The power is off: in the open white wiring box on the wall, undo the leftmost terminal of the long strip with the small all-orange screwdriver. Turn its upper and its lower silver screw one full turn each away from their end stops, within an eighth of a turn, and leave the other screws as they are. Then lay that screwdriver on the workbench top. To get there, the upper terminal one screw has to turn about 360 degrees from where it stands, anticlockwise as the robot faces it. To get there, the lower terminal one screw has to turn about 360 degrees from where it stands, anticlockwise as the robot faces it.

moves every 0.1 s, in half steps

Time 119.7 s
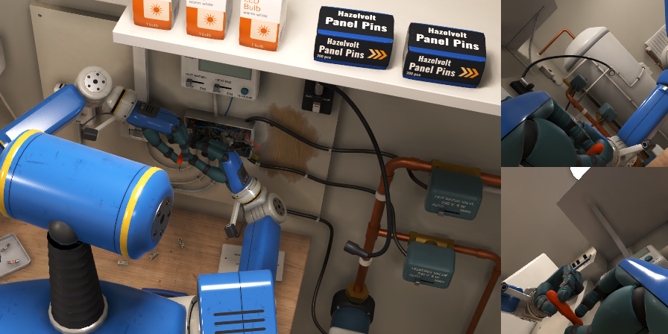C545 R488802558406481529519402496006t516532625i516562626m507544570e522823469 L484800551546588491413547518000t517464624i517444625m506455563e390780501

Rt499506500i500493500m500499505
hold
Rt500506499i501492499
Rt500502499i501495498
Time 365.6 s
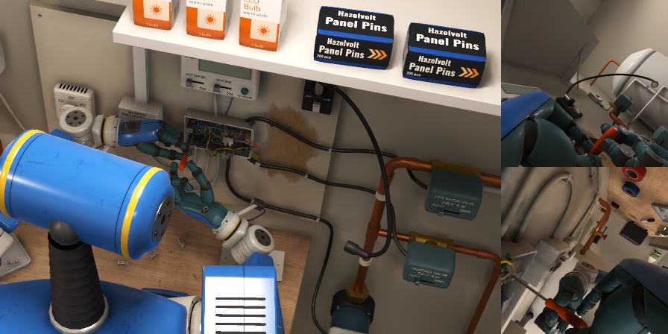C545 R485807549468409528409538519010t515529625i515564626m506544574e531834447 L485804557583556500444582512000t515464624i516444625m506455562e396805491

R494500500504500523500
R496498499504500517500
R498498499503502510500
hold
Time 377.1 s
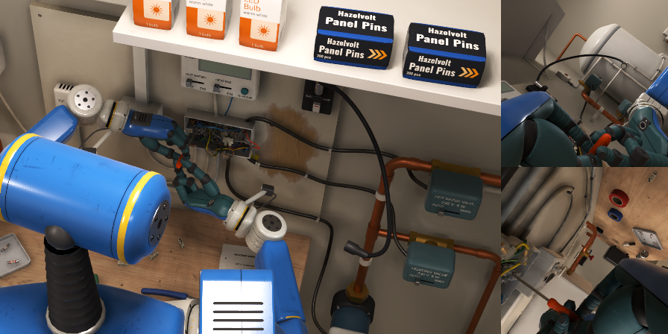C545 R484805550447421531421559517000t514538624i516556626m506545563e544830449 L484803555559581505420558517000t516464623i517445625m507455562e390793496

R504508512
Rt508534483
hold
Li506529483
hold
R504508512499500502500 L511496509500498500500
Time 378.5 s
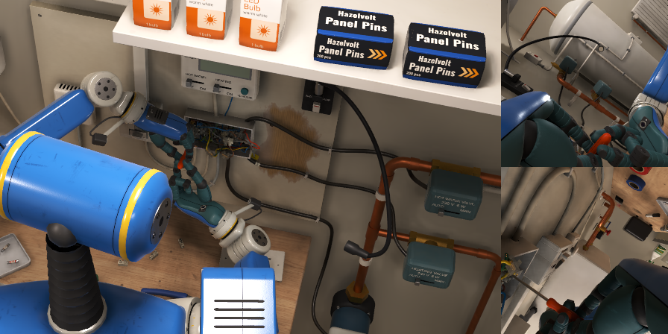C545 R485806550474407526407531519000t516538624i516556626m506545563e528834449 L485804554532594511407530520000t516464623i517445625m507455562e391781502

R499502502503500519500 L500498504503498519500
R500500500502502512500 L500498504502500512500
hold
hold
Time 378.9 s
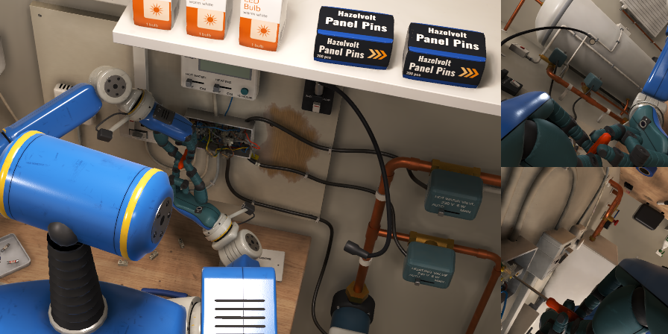C545 R485806550483405525405523520000t516537624i516556626m506545563e524835449 L485804554524596512404521521000t516463623i517445625m507455562e393777503

hold
Rt503518493i504479491
Rt500501500i500499500
Rt500498500i500502500
Rt500496500i499504500
Rt500494500i499505499m500500502
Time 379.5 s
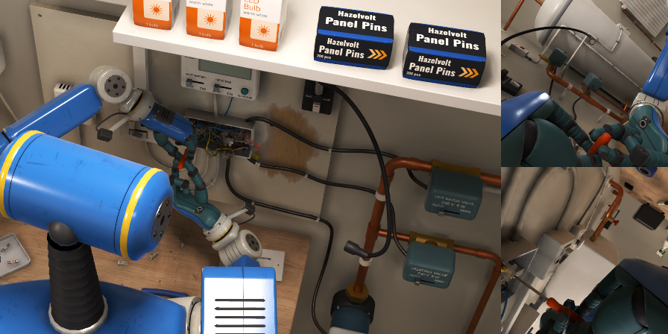C545 R485806550483405525405523521002t516535625i515559627m506545563e524835449 L485804554524596512404521521000t516463623i517445625m507455562e393777503

Rt500496499i500504498m500501504
Rt500499500i500502499m500500505
Ri500499500m500498507
hold
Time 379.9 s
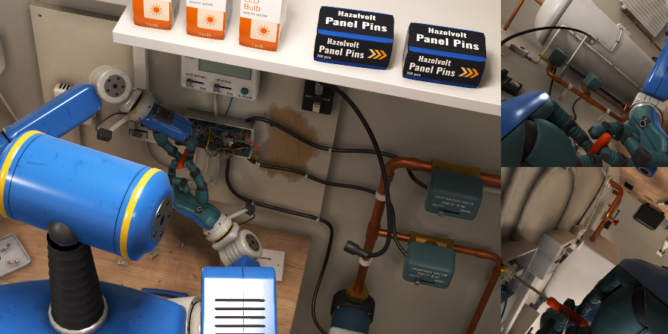C545 R485806550483405525405523521007t515532624i515563626m507544569e524835449 L485804554524596512404521521000t516463623i517445625m507455562e392777503

Rm500499504
R500500500m500500502
Rm500500502
R500500500
R500500500
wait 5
R501500503
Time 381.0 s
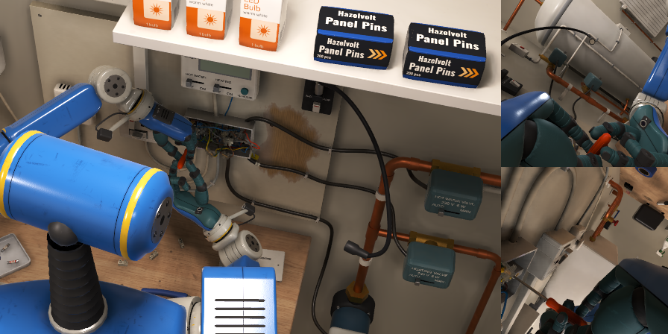C545 R485806550483405525405523520005t516532625i515561626m507543574e524835449 L485804554524596512404521521000t516463623i517445625m507455562e392777503

hold
hold
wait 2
R499498502
hold
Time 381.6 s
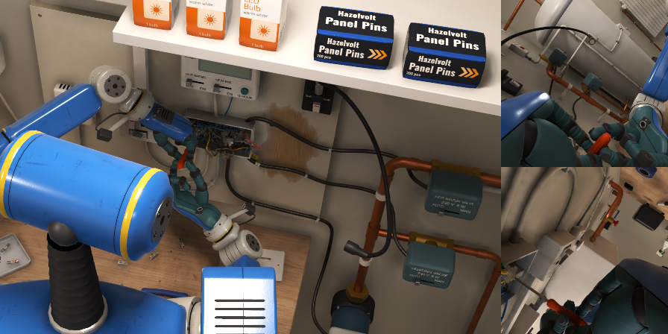C545 R485807550483405525405523520005t516532625i515561626m507543574e524835449 L485804554524596512404521521000t516463623i517445625m507455562e392777503

hold
R500498500
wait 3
R499498497t500506500i501494500
hold
Rt499506500i500497500
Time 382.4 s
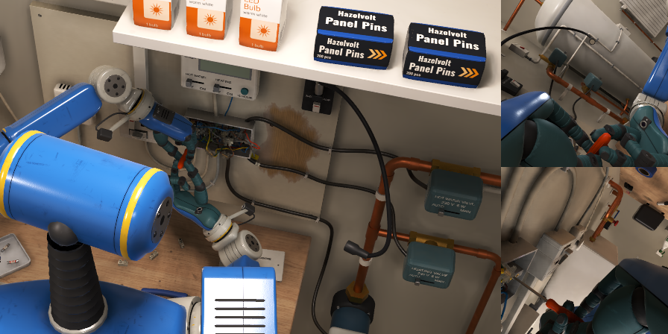C545 R485806550483405525405523520000t516536625i516559627m507543574e524835449 L485803554524596512404521521000t516463623i517445625m507455562e392777503

Rt499502499i500496499
Rt501514495i503483494m500500499
Rt503526488i506471486m500500497
Rt505535482i508463479
Rm500500497
Rm500500497
Rm500500497
Rm500500497
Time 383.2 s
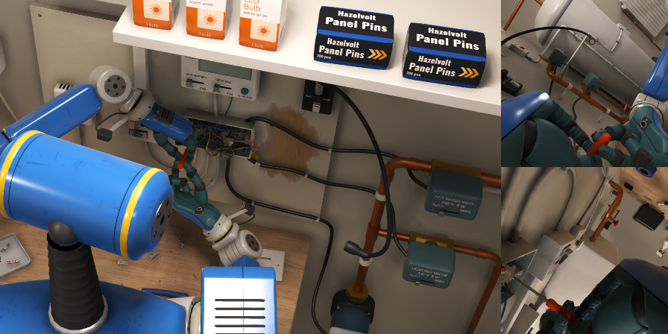C545 R485806550483405525405523520000t516538624i516557626m507543568e524835449 L485804554524596512404521521000t516463623i517445625m507455562e392777503

hold
Rm500500497
hold
Rm500500497
Rt502518493i504481492m500500499
Rt500499500i500499500m500500502
Rt500498500i499502500m500500502
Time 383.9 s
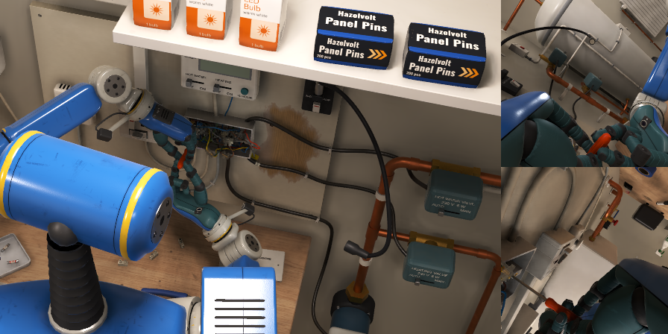C545 R485806549482405525405523520000t517538624i520557626m507544564e524835449 L485804554524596512404521521000t516463623i517445625m507455562e392777503

Rt499496500i497503500
Rt499496500i499503499
Ri499502499
hold
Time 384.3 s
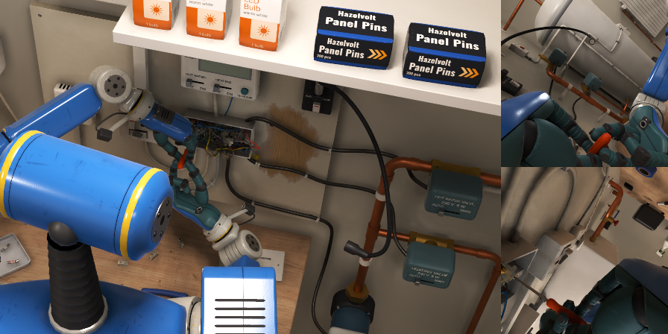C545 R485806550483405525405523520004t516533624i516561626m507544566e524835449 L485804554524596512404521521000t516463623i517445625m507455562e392777503

Rm500500502
Ri499500500m500498504
Rm500498504
Ri500499500m500499503
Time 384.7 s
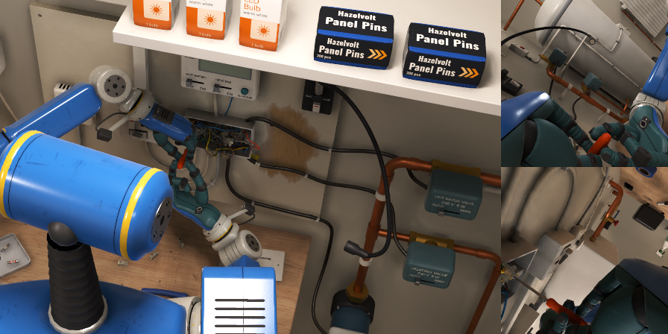C545 R485806550483405525405523521004t516532624i515561626m507542571e524835449 L485804554524596512404521521000t516463623i517445625m507455562e392777503

R500498500m500500502
R500496500m499500502
Rm499501502
hold
Rm500501501
Rm500501501
Rm500501501
Rm500501501
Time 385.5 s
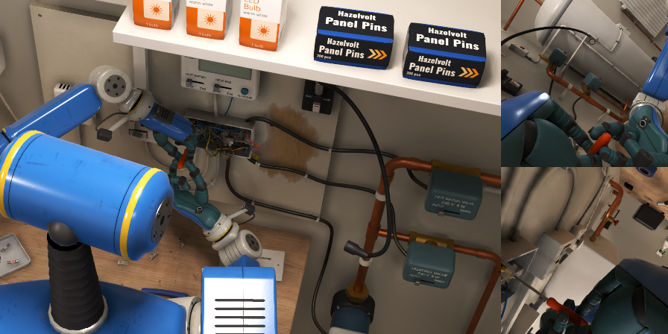C545 R485806550483405525405523520005t516532624i516561626m506543574e524835449 L485804554524596512404521521000t516463623i517445625m507455562e392777503

Rt499505500i500495500
hold
Rt500505500i500498500
Rt500505500i500500499
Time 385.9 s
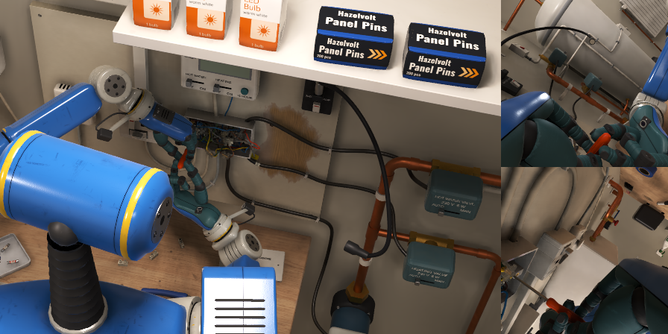C545 R485806550483405525405523520000t515536625i516559626m506544574e524835449 L485803554524596512404521521000t516463623i517445625m507455562e392777503

Rt501512496i502485495m500500499
Rt503524489i505472488m500500497
Rt505533482i508463480
Rm500500497
Rt504533483m500500497
Rm500500497
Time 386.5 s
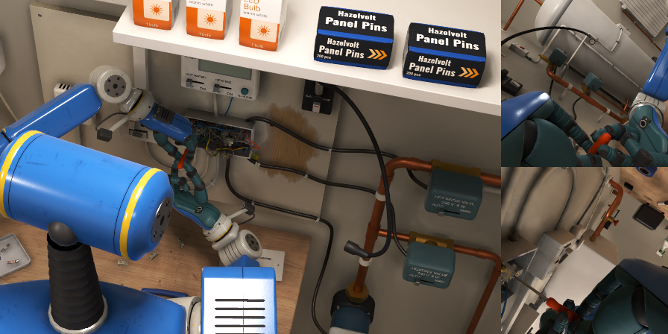C545 R485806550483405525405523520000t515538624i516557626m506544571e524835449 L485804554524596512404521521000t516463623i517445625m507455562e393777503

Rm500500497
hold
Rm500500497
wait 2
R501500503m500500497 L499498504t502483494i503517493
R500500504 Lt499500500i500501500
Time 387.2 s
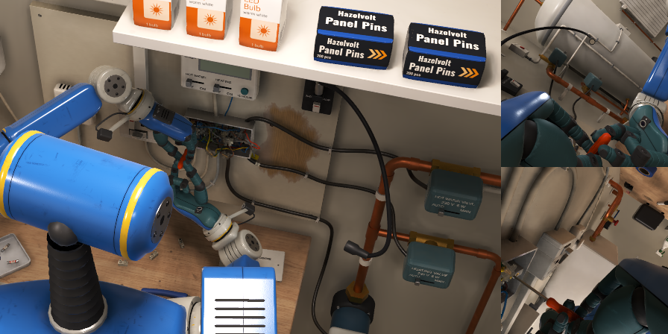C545 R485806550483405525405523520000t515538624i516557626m506544565e524835449 L485804554524596512404521521000t516463623i517445625m507455562e392777503

L497498501t500502500i499498500
R502498505 L498498499t500502500i499498500
hold
L501496498
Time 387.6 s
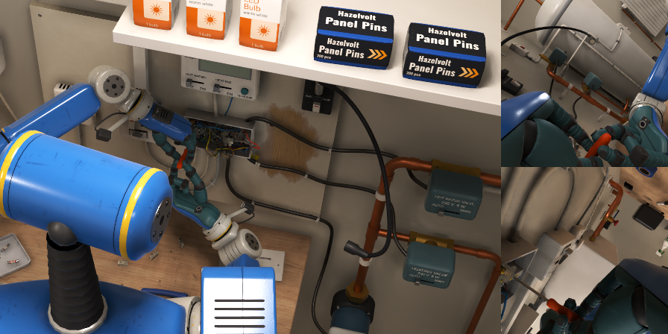C545 R485806550482405525405523520000t514539624i516557626m506544563e524835450 L485803554524596513404521520003t516466623i516442625m507455562e392777503

hold
L501498498i499501499
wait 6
L502500501
Li500501500
Rt506533483m500501499
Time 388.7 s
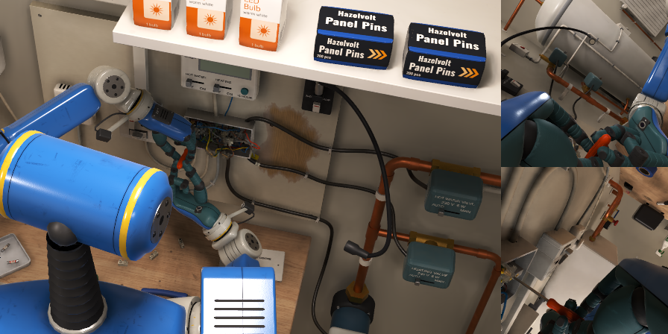C545 R485806550482405525405523520000t514539624i516557626m506545563e524835450 L485803554524596513404521520003t516466623i516442625m507455562e392777503

Li501501500
Li501501499
Lt499498501i500499500m499502512
Li499498501
Lt499497501i499497501
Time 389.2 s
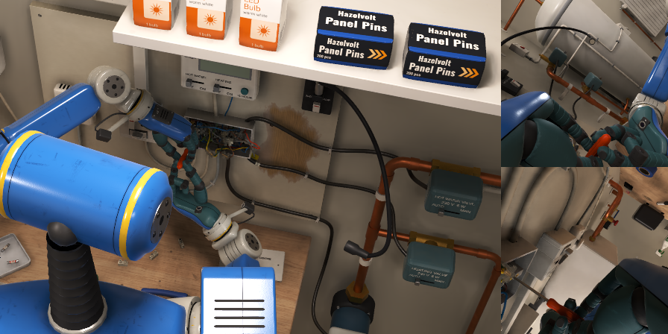C545 R485806550482405525405523520000t514538624i516557626m506545562e524835450 L485803554524596513404521520002t515466624i516440625m506457573e392777503

Lt500495498i500505498m500499502
Lt502482493i503518493m500500498
Lt504471486i506528486m500500497
Lt504469484i506529484m500500497
Lt504468484i506529484m500500497
